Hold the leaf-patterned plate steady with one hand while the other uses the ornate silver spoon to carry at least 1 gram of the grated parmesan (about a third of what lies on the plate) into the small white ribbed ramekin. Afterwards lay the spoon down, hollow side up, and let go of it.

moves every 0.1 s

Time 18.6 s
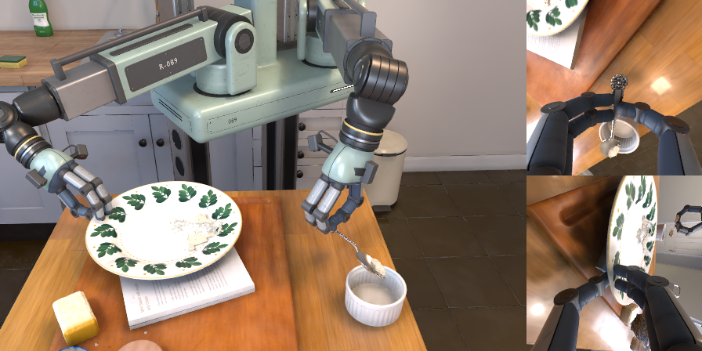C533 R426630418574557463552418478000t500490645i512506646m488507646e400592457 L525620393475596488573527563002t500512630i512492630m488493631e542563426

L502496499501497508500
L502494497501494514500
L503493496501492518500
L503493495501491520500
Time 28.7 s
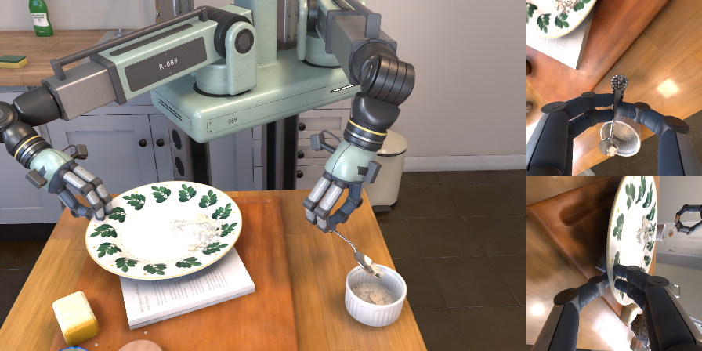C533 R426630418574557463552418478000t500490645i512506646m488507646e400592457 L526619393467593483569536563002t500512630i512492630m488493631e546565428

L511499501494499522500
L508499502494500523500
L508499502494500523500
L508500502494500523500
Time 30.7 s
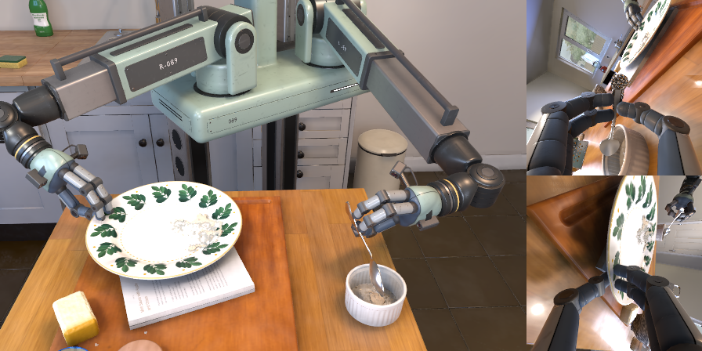C533 R426630418574557463552418478000t500490645i512506646m488507646e400592457 L537620395406509468493589545002t500512630i512492630m488493631e587609438

L500488501501500498500
L495478503502501495500
L488471506502501492500
L473473512502501489500
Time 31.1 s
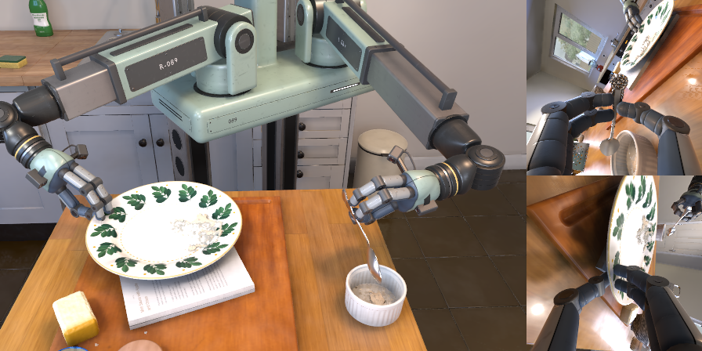C533 R426630418574557463552418478000t500490645i512506646m488507646e400592457 L534613396406516469499588547002t500512630i512492630m488493631e585601438

L459481518503501487500
L448492523504501485500
L443499525504501485500
L441502525503501484500
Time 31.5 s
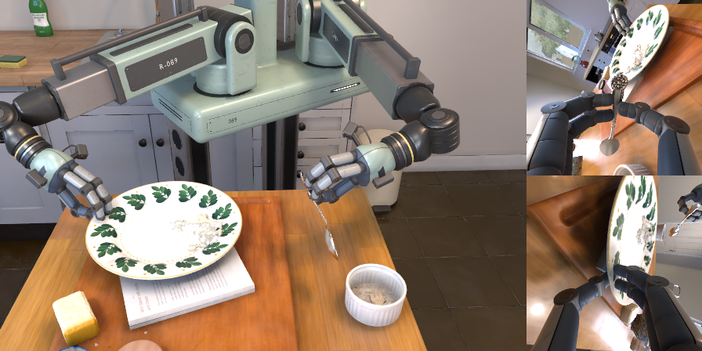C533 R426630418574557463552418478000t500490645i512506646m488507646e400592457 L516611404410533471516585551002t500512630i512492630m488493631e569589445

L440503525503501484500
L440503526504501484500
L441503526504501485500
L441503526504501485500t500497498m500504498
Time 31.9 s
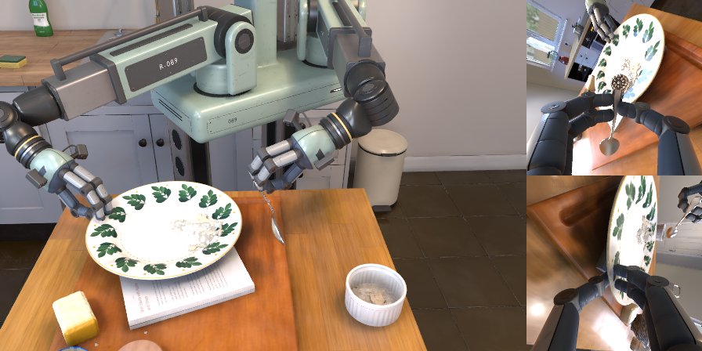C533 R426630418574557463552418478000t500490645i512506646m488507646e400592457 L494612413418551474532578554002t500512630i512492630m488493631e548581453

L441504525504502484500
L440503525504502484500
L440503525504502484500
L440503526504502485500
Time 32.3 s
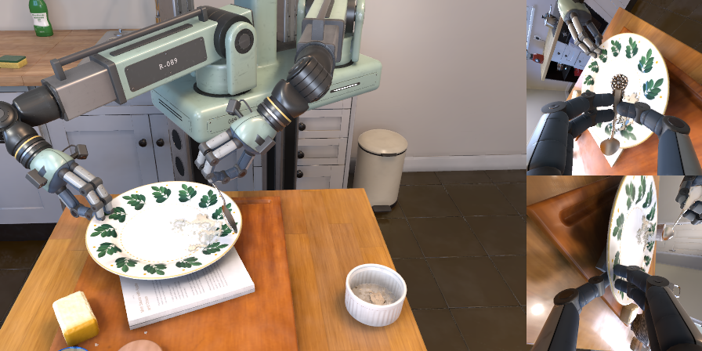C533 R426630418574557463552418478000t500490645i512506646m488507646e400592457 L473614423430568479548567556002t500512630i512492630m488493631e525575459

L441504526504502485500
L441503525504502485500
L443504524504501485500
L451507521504501486500
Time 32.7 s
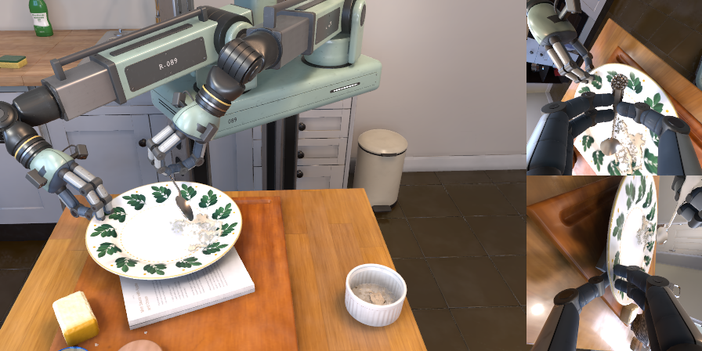C533 R426630418574557463552418478000t500490645i512506646m488507646e400592457 L452617432443581484560554558002t500512630i512492630m488493631e501570464

L462512516503501489500
L479517510502501493500
L492520505501501496500
L501519502
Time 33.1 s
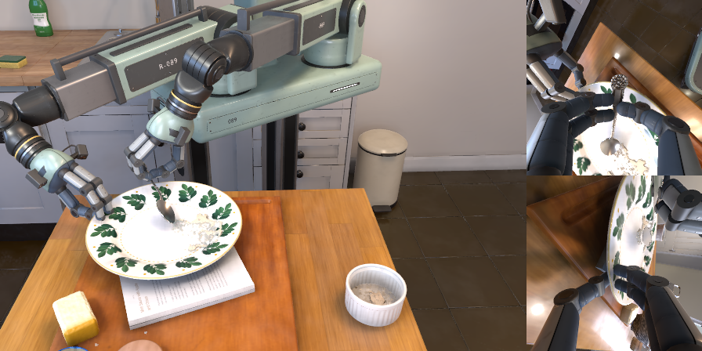C533 R426630418574557463552418478000t500490645i512506646m488507646e400592457 L445623435451586486566547559002t500512630i512492630m488493631e488571465

L505516500501499499500
L509509498500494500500
L513504497500488500500
L516501497500482500500
